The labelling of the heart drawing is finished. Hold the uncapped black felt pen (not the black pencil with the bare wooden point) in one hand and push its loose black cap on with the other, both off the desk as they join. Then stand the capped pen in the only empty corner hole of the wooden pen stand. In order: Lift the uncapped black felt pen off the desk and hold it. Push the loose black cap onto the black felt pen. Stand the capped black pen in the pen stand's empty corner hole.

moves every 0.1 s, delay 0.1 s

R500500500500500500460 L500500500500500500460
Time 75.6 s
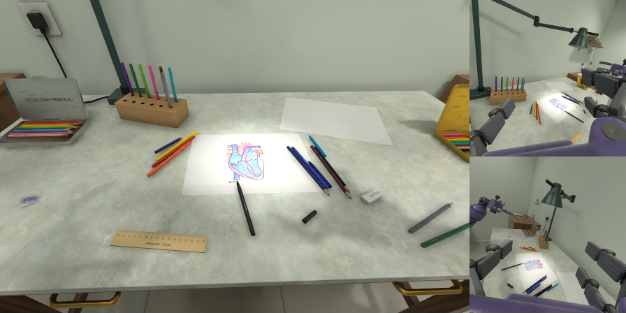C542 R578507307414507550550496586128e628576235 L417519305572507569565457437128e370586217

R494502503497499500460 L503502503498501498460
R485506507493497501460 L509506508495503496460
R473510512489494501500 L515510513491505493500
R465513514486493501500 L521513516488507491500
R460514514484492500460 L526514517486508491460
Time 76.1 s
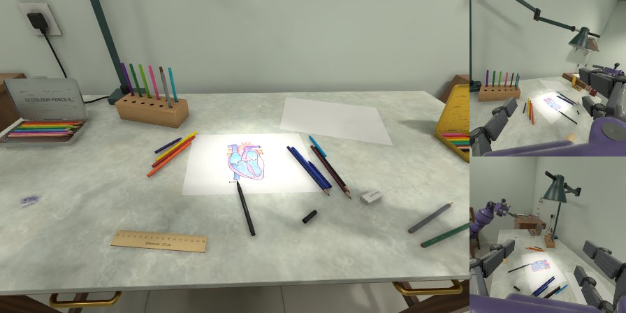C542 R570510311411512544545508589115e629574236 L422522309576508564557446438115e369585218

R458515512483492498460 L530513516486509492460
R456515509483493497460 L533512515486509493460
R456515507483494496460 L535511514485510494460
R456516505483494495461 L538509512485510495460
R455517503484494494500 L540509511485510496464
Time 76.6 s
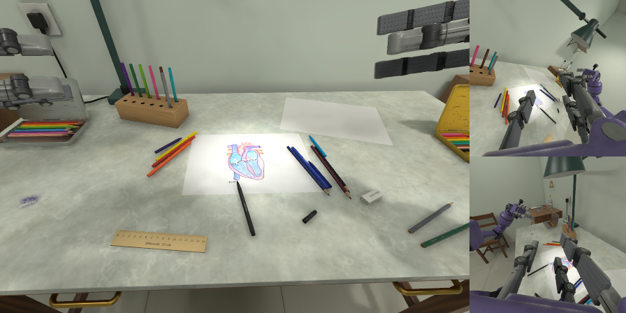C542 R544520317407529522533537587021e632554245 L442529317589513544537422450034e366576230

R457516500485495493500 L538508508487509497500
R461515498486496493500 L532506506489507498500e499485523
R465514497487497492500e493461519 L525504503491506499500
R469514496488498491500e490477524 L518502502494504500500
R470514495489498491500e487494530 L513501501496503500500
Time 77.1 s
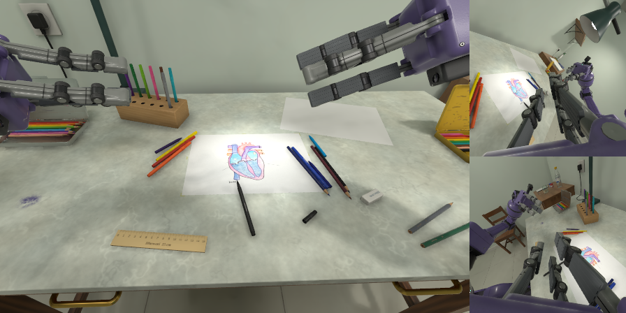C542 R525528317411544507532553578018e631535253 L458533320594518530529412461018e365569240

R469515493489499490500e482504537 L508500500498502500500
R467517492489499488500e478503540 L503501500
R468519490489500486500e475501540
R471519489490501484500
R475520490491502484500
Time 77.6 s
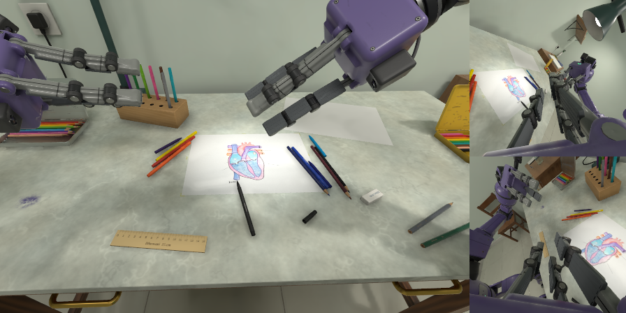C542 R508537313423563493544561566018e621534273 L460533320594519527528411463018e365567243

R479519490492504484500 L500499500
R483520490493505483500
R486520491494505483500
R489520492495506483500
R493521493496507483500
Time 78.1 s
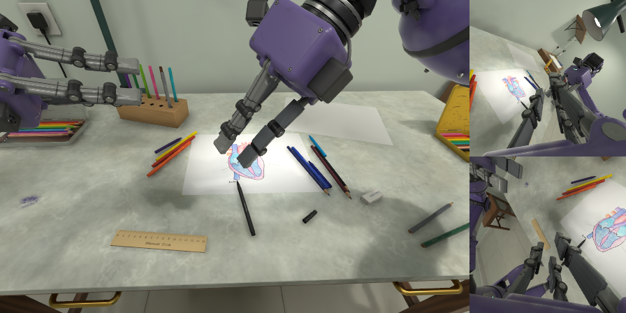C542 R497549308448584488569550552018e603530292 L460533320594519527528412463018e365567243

R496521494498508484500
R499521495499508484500
R503521497500508484500
R505522498501509484500
R508523500502510484500
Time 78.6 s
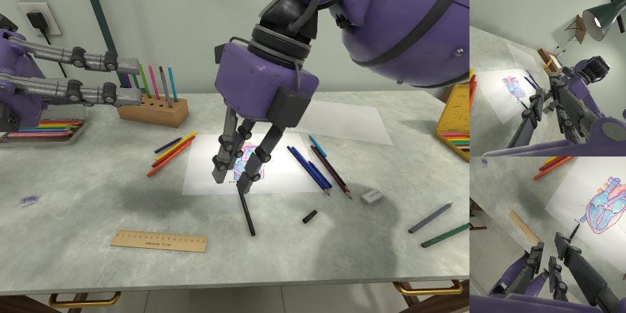C542 R497560306471595491587530539018e595527298 L460533320594519527528412463018e365567243

R510524501502510484500
R511522502503510486500
R511520502504509489500
R509515502503507492500
R506510502502504494500
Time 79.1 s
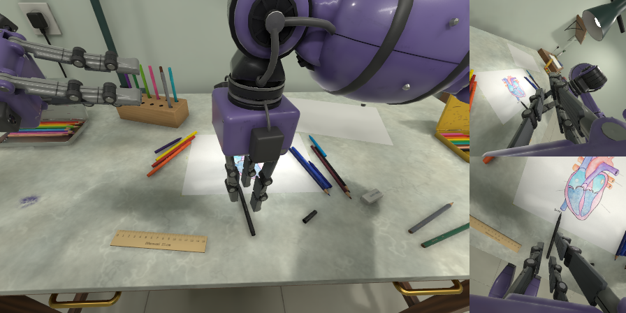C542 R502572306495600499597505523018e588526302 L460533320594519527528412463018e365567243

R503506501501502496500
R502503500
hold
hold
R500501500
R500510500e502501499
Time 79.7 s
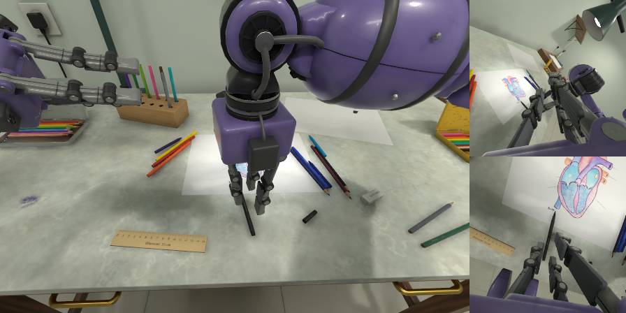C542 R504574307500600500598500520018e587526303 L460533320594519527528412463018e365567243

R501518499
R501520499
R501517500500501500500
R500512501
R500507500
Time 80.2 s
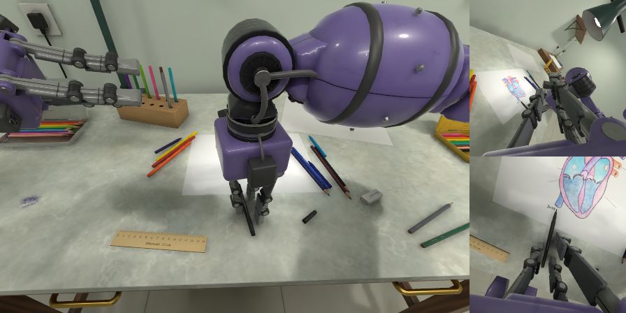C542 R504582307500600500598500520018e588530303 L460533320594519527528412463018e365567243

R500503500
R500503500500500500491
R500503500500500500491
R500503500500500500491
hold
R500503500500500500486
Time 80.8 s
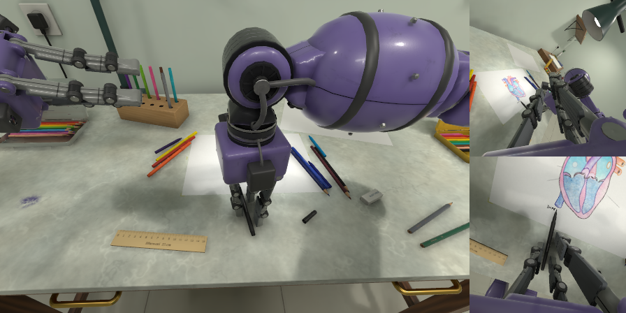C542 R504584307500600500598500520009e588531303 L460533320594519527528412463018e365567243

hold
hold
hold
hold
hold
R502490504501500502500 L513502501496503500500
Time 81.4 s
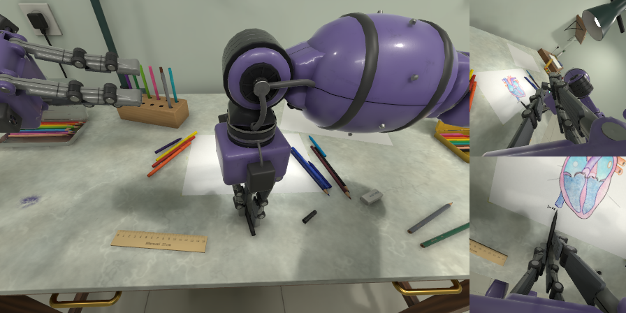C542 R504584307500600500598500520007e588531303 L460533320594519527528412463018e365567243

R504478510503499504500 L527504501491506501500
R509472520506499508500 L540505499488508503500
R512473528509499512500 L547506497487510505500e510474542
R515476534511499515500 L550506495486510507500e516479547
R516481538511499516500 L550507493486510508500
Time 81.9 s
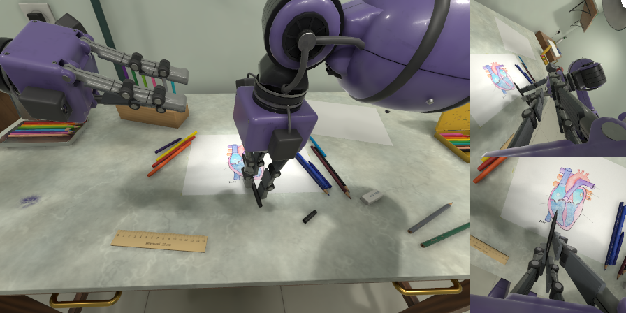C542 R508572316486598511597511522007e597527297 L479535319596528509529407476018e368558256

R516483539511499515500 L549509490487509509500
R516486540511499515500 L548510488487508511500
R517488540512499515500e528499470 L546511485488508513500
R517489540512499515500 L544512483490507515500
R517489540512499516500 L541513482492506516500
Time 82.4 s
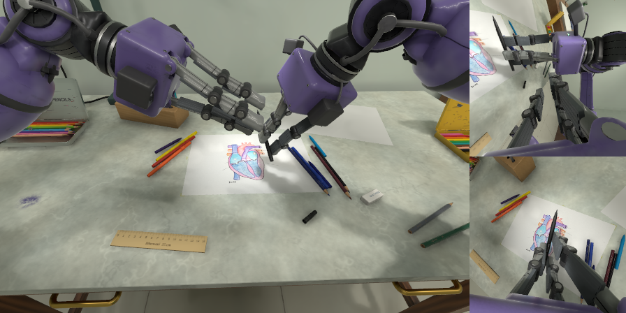C542 R518564338460586530590532529007e614527281 L505541312587546485546411492018e383550282

R517490541511499516500 L537515482493505517500
R517492541511499515500 L533517482494503518500
R517493540511499515500 L530517483496502518500
R515494535510500514500 L526518483498501519500
R513495530509500511500 L522519484499500519500
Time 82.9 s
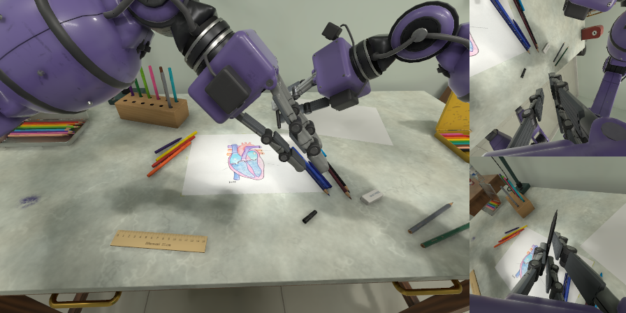C542 R528559359438564544578549539007e622530271 L524550302566570473572431496018e405541300

R509497522507500508500 L518520486500499518500
R506498514504500506500 L515520488501498518500
R503499507 L512520490503497519500
L509520492504496518500
L505519494505495517500
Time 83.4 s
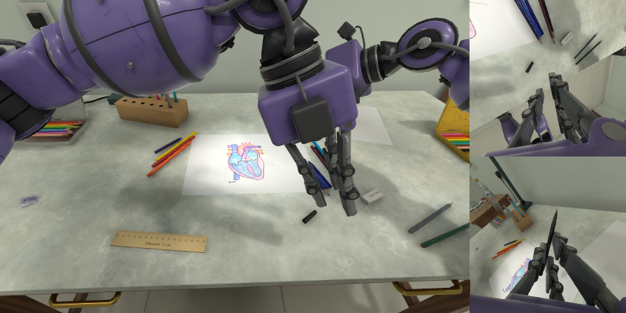C542 R531557368431553549572553544007e623535270 L532562295535591478593463498018e429528310

L503519496506495517500
L502518499507494517500
L500517501508494516500
L498513502508495513500
L497510502507495511500
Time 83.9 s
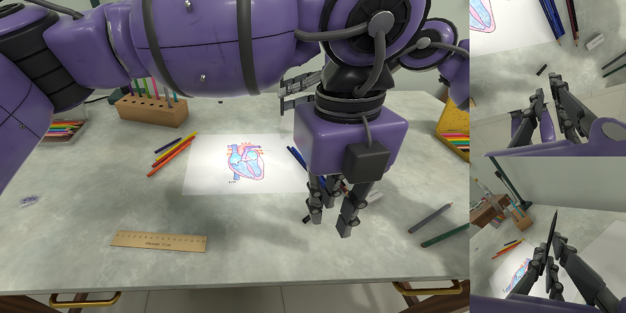C542 R531557368431553549572553544007e623535270 L533571294508599493600492506018e445520312

L497507502506496508500
L498505502504498505500
hold
hold
hold
